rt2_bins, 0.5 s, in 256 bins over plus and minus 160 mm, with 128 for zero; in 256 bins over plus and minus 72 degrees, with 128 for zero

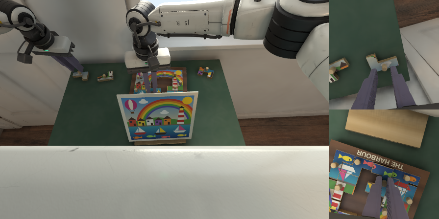R 457 48 55, -12 -2 -99, -14 99 0, 10. L 585 374 49, 24 -2 -97, 8 100 0, 27. Base. Head 0 62. Camera 134 0 523, 47 0 -88, 0 -100 0

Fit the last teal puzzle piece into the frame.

0 130 128 126 128 128 128 255 128 128 128 128 128 128 201 128 128 128 128 128
